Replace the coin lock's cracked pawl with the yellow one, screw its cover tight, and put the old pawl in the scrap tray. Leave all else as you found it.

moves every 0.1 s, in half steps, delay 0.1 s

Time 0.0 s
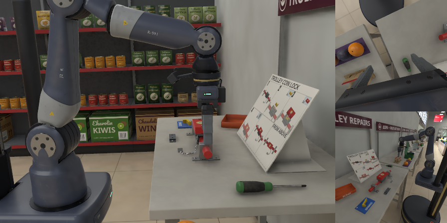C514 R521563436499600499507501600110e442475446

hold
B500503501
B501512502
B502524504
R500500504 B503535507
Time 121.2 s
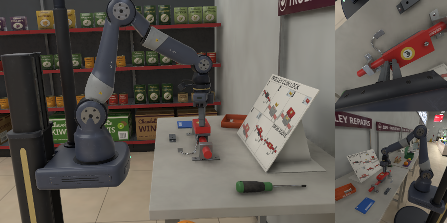C514 R529584538500600499546501589009e459478527

R502500502502618500500
R502500502502618500500
R502500502502620500500
R502500502502620500500
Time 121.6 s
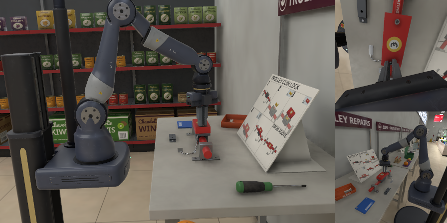C514 R529584538499600500600501508009e460478527

R502500502502620500500
R502500502500618500500
R502500500500614500500
R502500500502602498500
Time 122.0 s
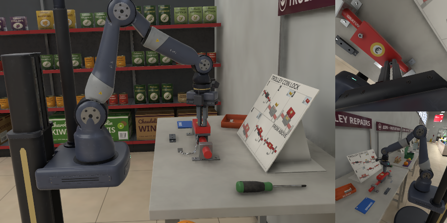C514 R529585538499600500577500436009e460478527

R502500500502580498500
R502500502500548500500
R502500502500518500500
hold
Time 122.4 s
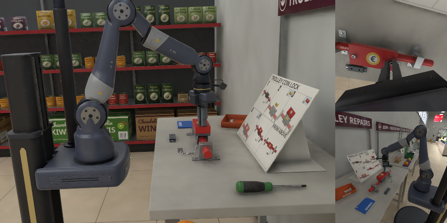C514 R529585538499600499547500412009e460478528

hold
R500500500500500500500
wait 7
R500500500500494500510
R500500500502464498508
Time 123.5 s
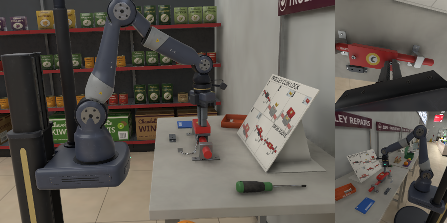C514 R529585538499600499548500412009e460478528

R500500500502430498500
R500500498500406500500
R500500498500388500500
R498500500500382500500
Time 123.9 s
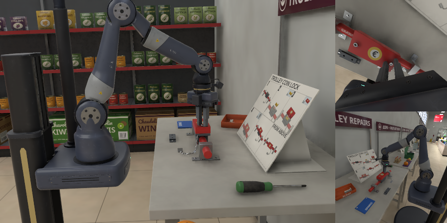C514 R530585538500600500587500451017e460478527

R498498498500382498500
R498498498500384498500
R498498498500384500500
R498500498500382500500
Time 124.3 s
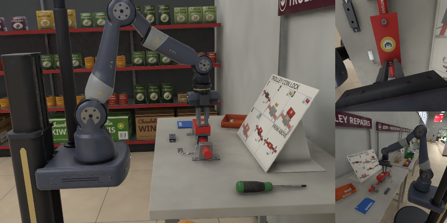C514 R529585538500600500592500538017e460478527

R498500498500382500500
R498500498500384500500
R500498500500382500500
R500498500500380498500
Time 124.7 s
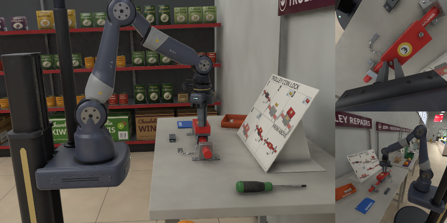C514 R529585538500600500518500598017e460478527

R498500498500380498500
R498500498498384500500
R498498498498382500500
R498498498500382500500
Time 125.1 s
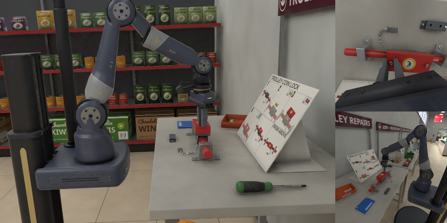C514 R529585538500600500433500574017e460478527

R498500498500384498500
R498500498500382498500
R498498500500382500500
R500498498500380500500
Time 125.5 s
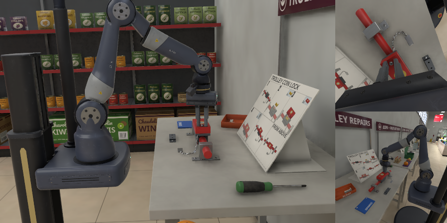C514 R529585537500600500400500507017e459478527

R500500498500382498500
R498500498500396498500
R498498500500416500500
R498498500500452500500
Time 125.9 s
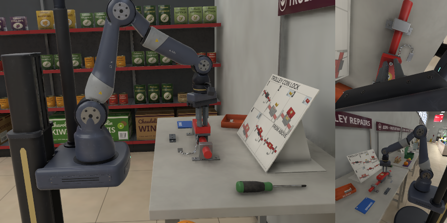C514 R529585537500600500427500432017e459478527

R498500498500482500500
hold
hold
R500498500500502500483
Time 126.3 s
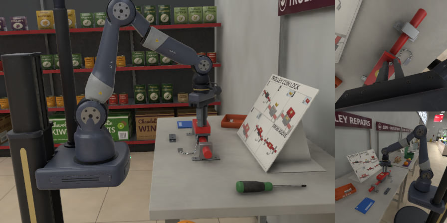C514 R529585537500600500438500421017e459478527

hold
hold
R498500498
R498500498500504500500
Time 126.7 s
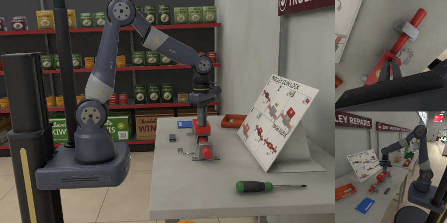C514 R529585537500600500438500422009e460478527

R498500498500530500500
R498500498500562500500
R498500498500590500500
R498500498500608500500
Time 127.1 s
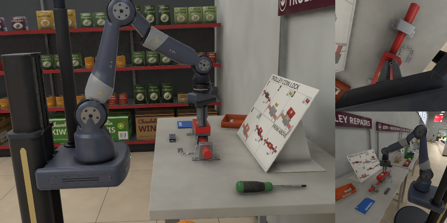C514 R529585537500600500416500446009e459478527

R498500498500616500500
R498500498500618500500
R498500498502616502500
R498500498502618502500
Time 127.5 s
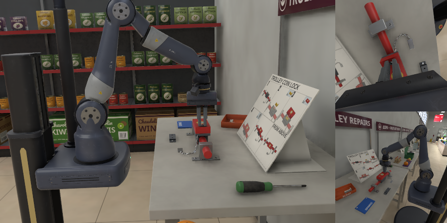C514 R529585537501600500405501530009e459478527

R498500498500618502500
R498500498500620500500
R498500498500618500500
R498500498500616500500
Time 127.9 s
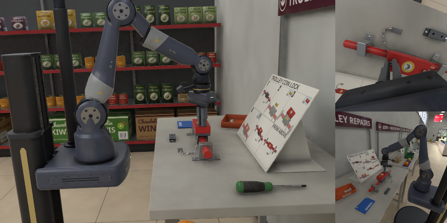C514 R529585537501600500476500597009e459478527

R498500498502616502500
R498500498502616502500
R498500498500616500500
R498500498500618500500
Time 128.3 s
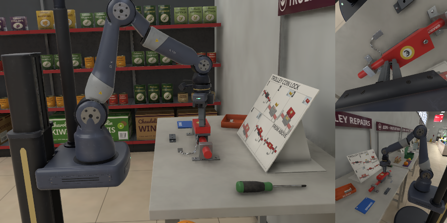C514 R529585538500600500560500580009e459478527

R498500498500620500500
R498500498502618502500
R498500498502616500500
R498500498500618500500
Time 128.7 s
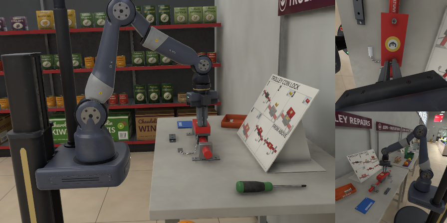C514 R529585538500600500600500502009e459478527

R498500498500616502500
R498500498500614502500
R498500498500600500500
R498500498500576500500
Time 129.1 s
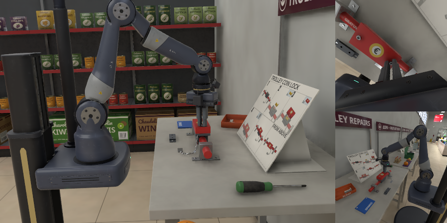C514 R529585538500600500569500428009e459478527

R498500498500544500500
hold
hold
R498500498500470500510
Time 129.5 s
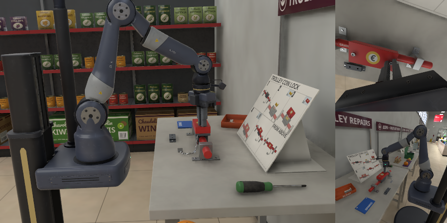C514 R529585538500600500554500416009e459478527

R498500498500436500508
R500498498500408500500
R500498498500390500500
R498500500500384500500
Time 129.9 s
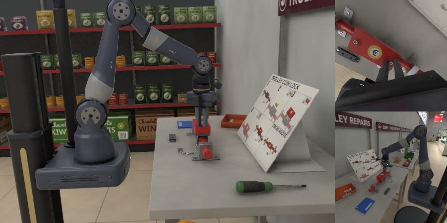C514 R529585537500600500590500456017e460478527

R498500500500384498500
R500498500500382498500
R500498498498384500500
R500500498498382500500
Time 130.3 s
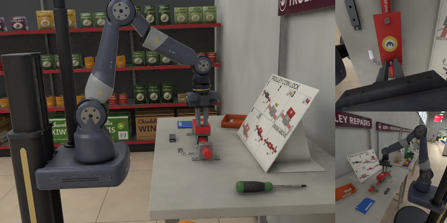C514 R529585537500600500591500542017e459478527

R498500500500384500500
R498498498500386500500
R500498498500384500500
R500498498500384500500
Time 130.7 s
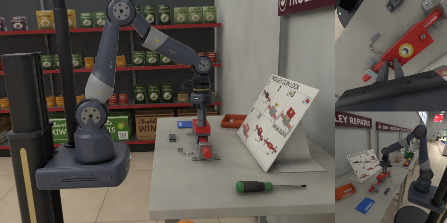C514 R529585537500600500524500597017e459478527

R498500500500384500500
R498500500500382498500
R498500500500380498500
R500498498498382500500
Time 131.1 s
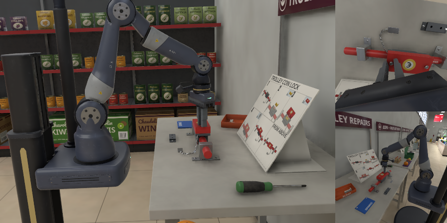C514 R529585537500600500439500579017e459478527

R500498498498384500500
R500498500500382500500
R498500498500382500500
R498500498500384498500
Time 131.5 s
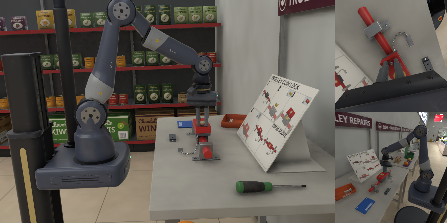C514 R529585537500600500400500491017e460478527

R498498498500386498500
R498498500500400500500
R500500500500424500500
R500500498500456500500
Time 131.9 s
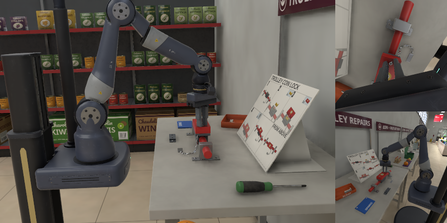C514 R529585537500600500428500430017e460478527

hold
hold
hold
R498498500500500498483
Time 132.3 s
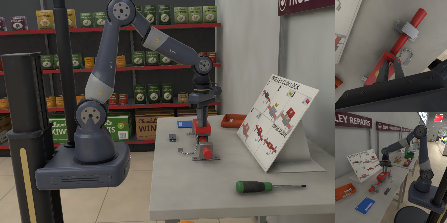C514 R529585537500600500437500422017e460478527

hold
R500500500500500500500
R498500498
R498500498500516500500
